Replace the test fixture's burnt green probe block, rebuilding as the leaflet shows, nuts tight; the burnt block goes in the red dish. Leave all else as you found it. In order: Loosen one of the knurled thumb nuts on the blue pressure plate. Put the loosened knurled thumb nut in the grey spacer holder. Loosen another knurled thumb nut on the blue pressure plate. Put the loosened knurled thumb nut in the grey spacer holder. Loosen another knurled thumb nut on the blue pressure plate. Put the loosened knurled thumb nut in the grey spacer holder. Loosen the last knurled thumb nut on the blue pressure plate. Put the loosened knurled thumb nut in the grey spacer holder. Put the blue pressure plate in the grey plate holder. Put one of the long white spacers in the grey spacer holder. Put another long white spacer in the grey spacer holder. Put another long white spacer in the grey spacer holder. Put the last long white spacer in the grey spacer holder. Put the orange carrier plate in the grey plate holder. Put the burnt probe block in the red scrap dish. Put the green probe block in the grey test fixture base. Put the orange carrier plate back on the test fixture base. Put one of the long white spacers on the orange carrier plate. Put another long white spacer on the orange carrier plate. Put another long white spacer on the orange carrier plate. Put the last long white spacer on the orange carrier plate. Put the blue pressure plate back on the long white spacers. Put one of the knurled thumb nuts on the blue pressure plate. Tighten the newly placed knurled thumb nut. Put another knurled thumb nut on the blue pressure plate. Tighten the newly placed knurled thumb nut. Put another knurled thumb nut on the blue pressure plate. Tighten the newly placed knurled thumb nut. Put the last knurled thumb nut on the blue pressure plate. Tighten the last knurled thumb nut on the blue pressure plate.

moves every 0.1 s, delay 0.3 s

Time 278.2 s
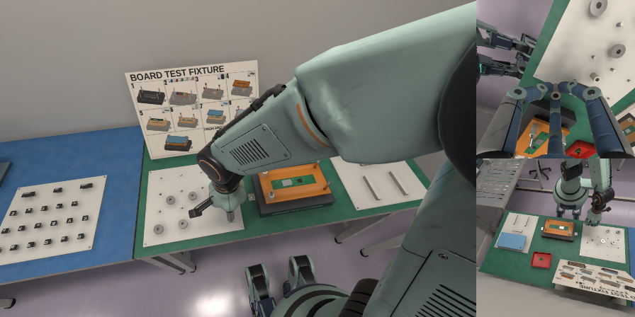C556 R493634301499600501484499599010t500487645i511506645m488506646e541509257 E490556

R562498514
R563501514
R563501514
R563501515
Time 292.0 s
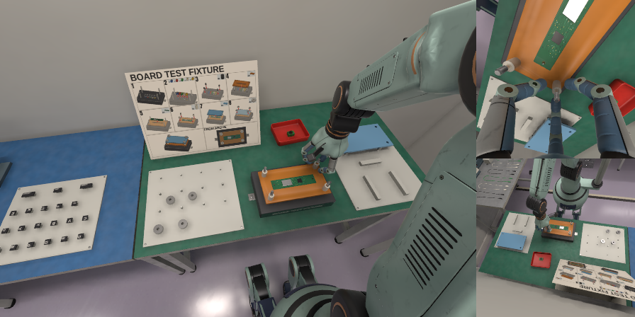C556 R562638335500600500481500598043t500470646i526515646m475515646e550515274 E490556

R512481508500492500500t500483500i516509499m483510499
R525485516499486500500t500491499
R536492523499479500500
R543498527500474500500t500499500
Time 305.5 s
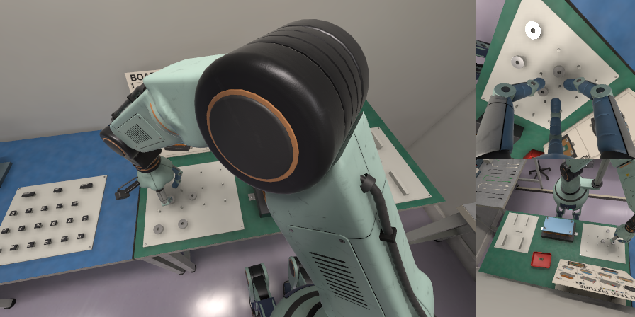C556 R445643314501600499474501597034t500472646i520512645m479512645e505530278 E490556

hold
hold
R500508500
R500515500
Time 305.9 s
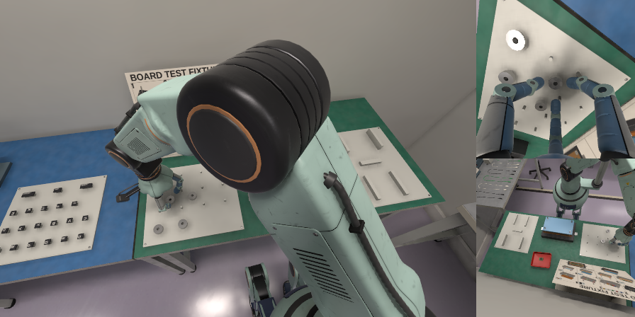C556 R443650314500600500484500599042t500470647i525514647m475514647e501534280 E490556

R500516500
R500511500
R501506500
hold
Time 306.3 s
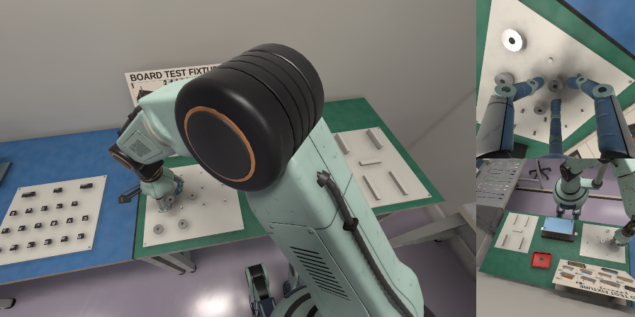C556 R443655314500600500484500599042t500470647i525514647m475514647e500536281 E490556

R500501500
hold
hold
hold
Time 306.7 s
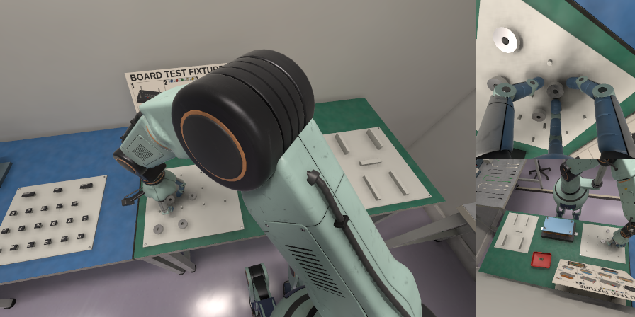C556 R443657314500600500484500599042t500470647i525514647m475514647e499537282 E490556

Rt500513500i490494500m510494500
Rt500506498i494496498m506496498
R500500500t500514495i484490493m516490493
Rt500520490i475486485m524486485
Rt500521490i476486485m524486485
Ri478487487m522487487
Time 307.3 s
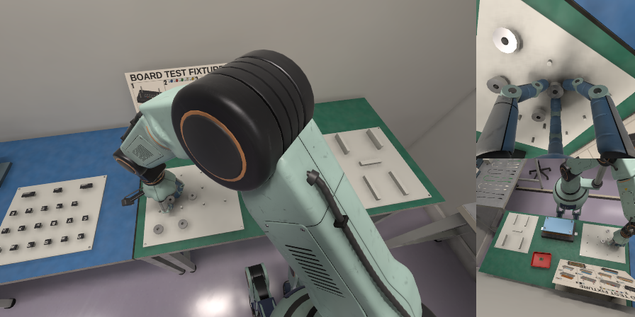C556 R443657314500600500484500599026t500478646i518510646m482511646e499537282 E490556

R500497500
R500492500i479486487
R501484500500493500500
R502475500500482500500
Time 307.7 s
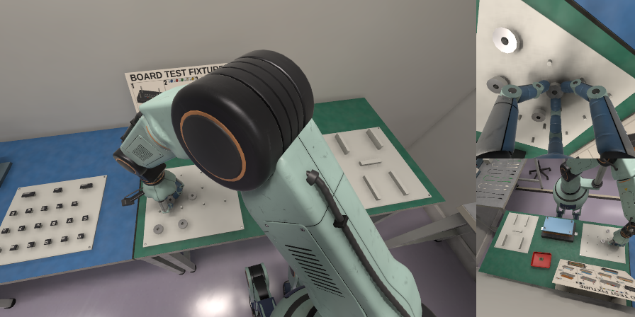C556 R443657314500600500484500599020t500481645i514509644m485509644e499536281 E490556

R507465500500471500500
R514456499500461500500
R525455498499456500500
R536460498499454500500
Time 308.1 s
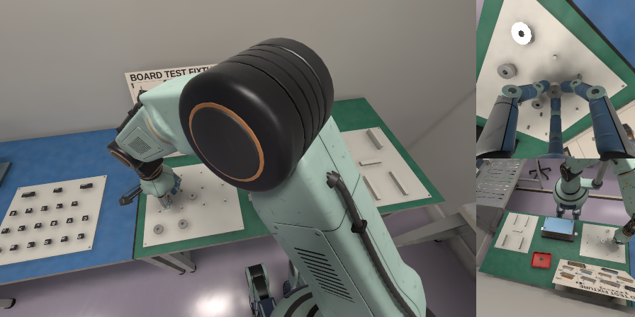C556 R444648314500600500466500594020t500481645i514509645m485509644e502533280 E490556

R545469499499454500500
R550478498500454499500
R553485497500454499500
R555491497499454499500i479485485
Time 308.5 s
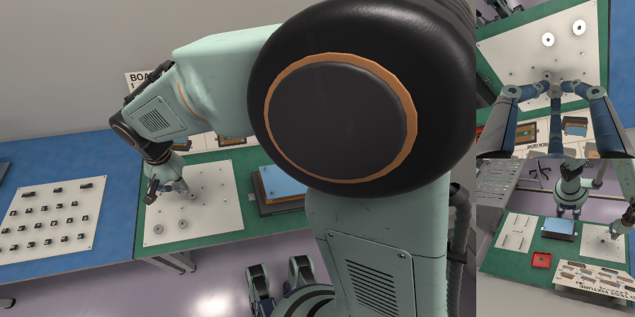C556 R456630313499600500415499553020t500481645i514509645m485509644e515522273 E490556

R556496498499454499500
R557499498500453499500
R557500497500453499500
R556500497500454499500
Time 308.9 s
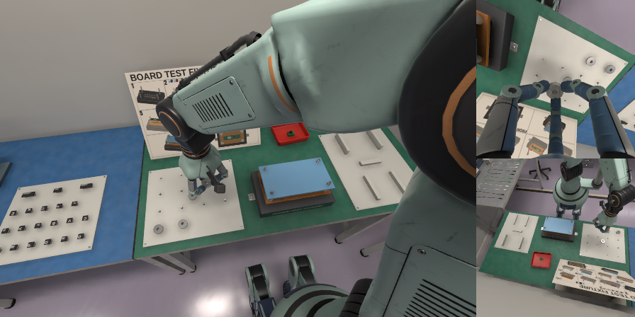C556 R482624311499600500403499477020t500481645i515509645m485509644e535512263 E490556

R556501497500455499500
R555502497500455499500
R546506498500458499500
R532513499500465499500
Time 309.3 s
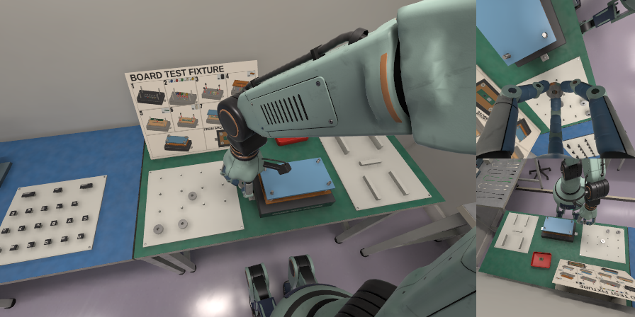C556 R507624310499600500440500420020t500481645i515509645m485509644e545508253 E490556

R517514500500476499500
R507508500i479485486m521486487
hold
hold
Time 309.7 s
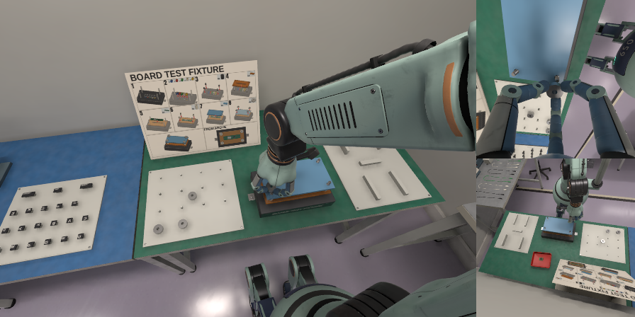C556 R521628309499600500485500401020t500481645i515509645m485509644e547507250 E490556

hold
R500500499
R500501498
R500503498
R500504499
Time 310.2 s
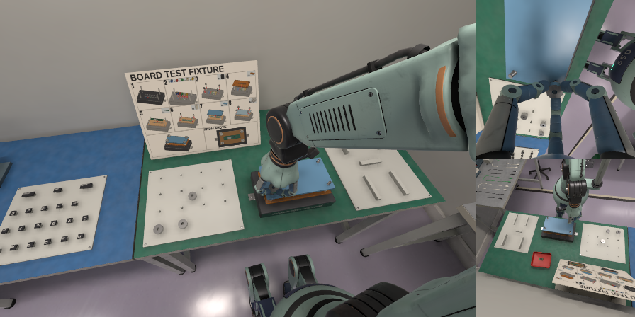C556 R522629309500600500490500401020t500481645i515508645m485509645e547507250 E490556

R500504500m520485486
R500504500
hold
hold
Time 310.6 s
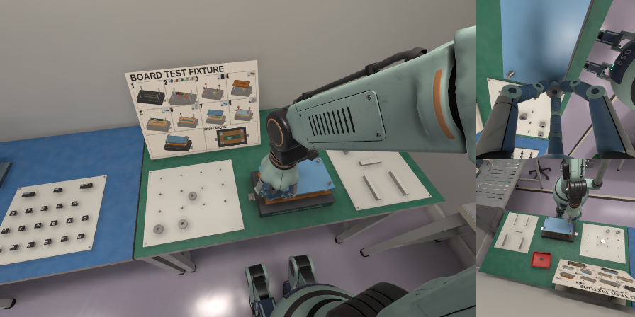C556 R522630308500600500490500401020t500481645i515508645m485509645e547507251 E490556

hold
R500502500
R500504500
R500504500
R500504500500504500500
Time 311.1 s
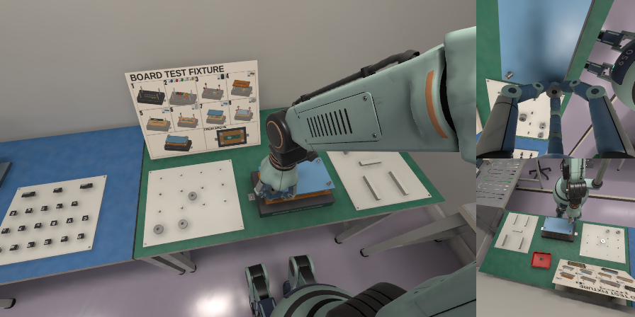C556 R522631309500600500490500401020t500480645i515508645m485508645e546507252 E490556

R500502500500524500500i480484486
R500500500500546500500
R499501501500557500500
R500501501500559500500
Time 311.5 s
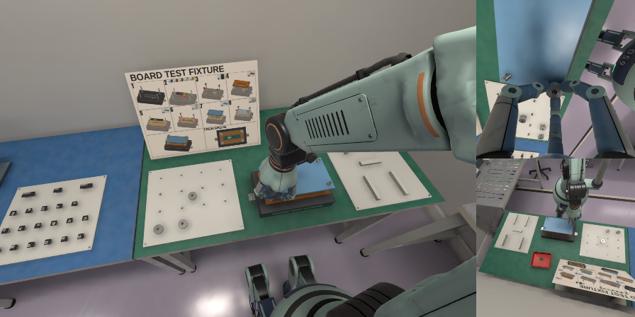C556 R522633308500600500482500402020t500480645i515508645m485508645e546508253 E490556

R500501501500559500500
R500501501500559499500
R500501501499559499500
R501501501500559500500
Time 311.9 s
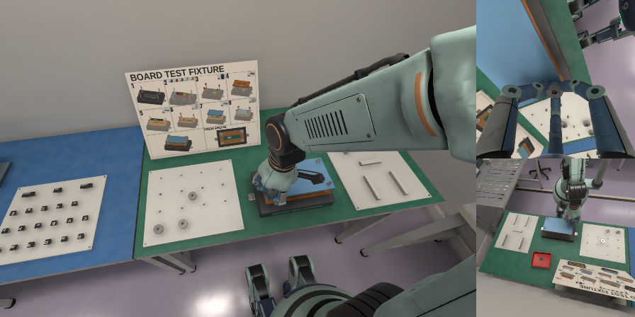C556 R522633309500600500421500439020t500480645i515508645m485509645e546508253 E490556

R501500501500559500500
R501500500500560500500
R501501500500559500500
R501501500500559500500
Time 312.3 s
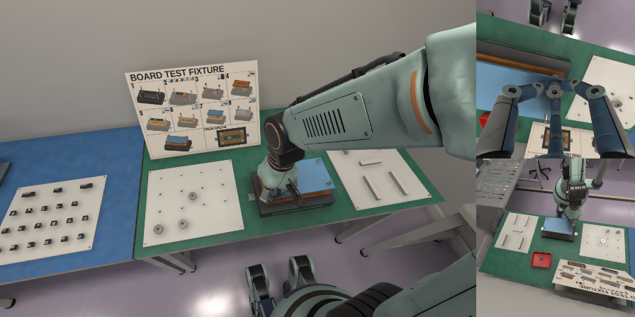C556 R522633309500600500403500523020t500480645i515508645m485509645e546508254 E490556

R501501500500559499500
R501501500500560499500i479485486m519484487
R501500499501560500500
R501500499501559500500
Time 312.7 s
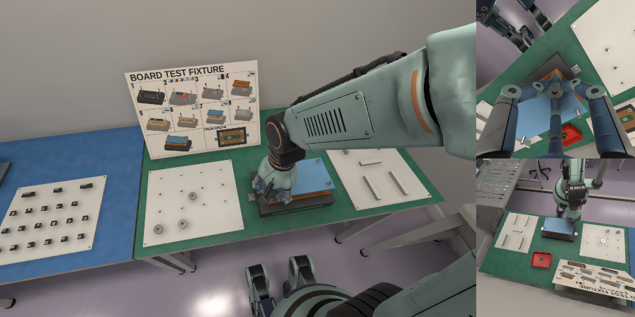C556 R522633309500600500457500591020t500480645i515508645m485509645e546508254 E490556

R500501499500560500500
R500501499500560499500
R500501499500559499500
R499501499500560500500
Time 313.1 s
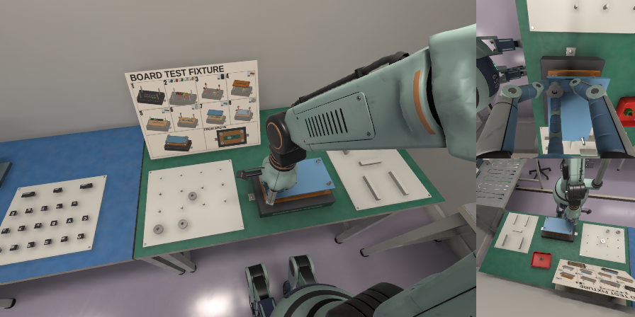C556 R522633309500600500554500584020t500480645i515508645m485509645e546508254 E490556

R499501500500560500500
R499501500500559499500
R499501500501559499500
R499501501501554499500
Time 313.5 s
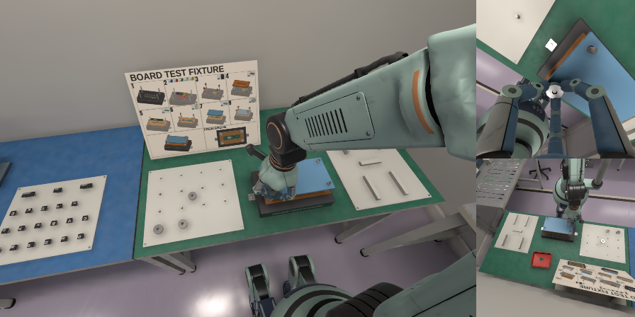C556 R522633309500600500600500510020t500481645i515508645m485509645e546508254 E490556

R499501501500534500500
R499501501500512500500
hold
Rt500520490m519483486
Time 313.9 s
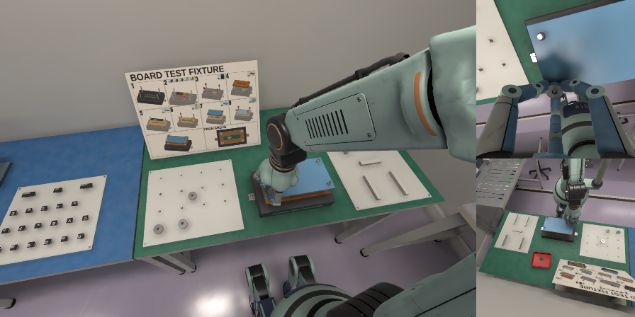C556 R522633309500600500575500434020t500481645i515508645m485509645e546508254 E490556

R499501502500499500500t500516493i484488490m515488490
R499501502500498500500t500505498i494496497m505495497
R499501501500496500500t500499500i501500500m499501500
R499501501500488500500t500497500i503501500m498501500
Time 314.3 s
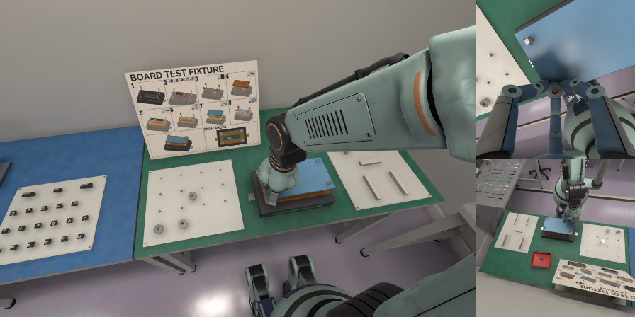C556 R522633309500600500571500430020t500480645i515508645m485508645e546508254 E490556

R499501501500476500500t500496500i503501500m498501500
R500500501500461500500
R500500501500449501500t500499500
R500500500500445501500t500501500
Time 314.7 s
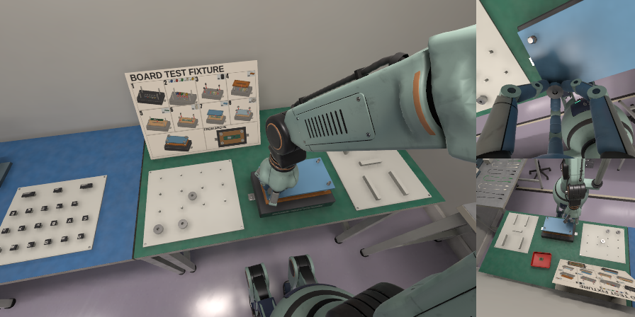C556 R522633309500600500580500440025t500478646i517510645m482510645e546508254 E490556

R500500500500443500500
R500499500500443500500
R500499500499444500500t500499500i502501500m498501500
R500500500499444501500t500498501i503502501m497502501
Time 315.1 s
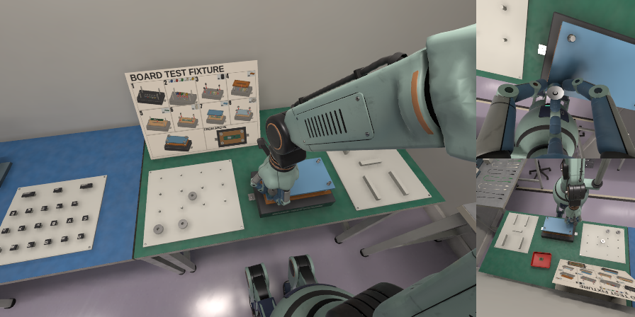C556 R522633309500600500599500512028t500477645i519510645m481510645e546508254 E490556

R500500500500442501500
R500500500500442501500t500498501
R500500500500444500500
R500500500500443500500i501501500m499501500
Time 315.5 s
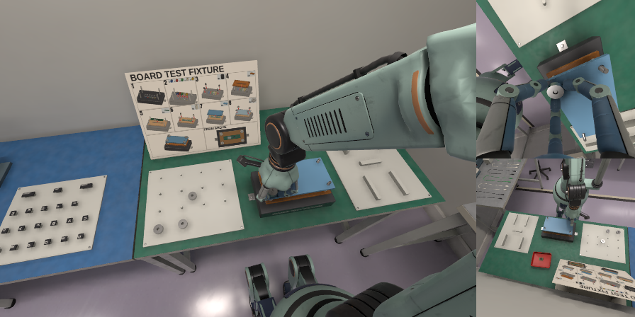C556 R522633309500600500565500576030t500476646i520511645m480511646e546508254 E490556

R500500500500443500500
R500500500500443500500
R500500500499443500500
R500499500499444500500
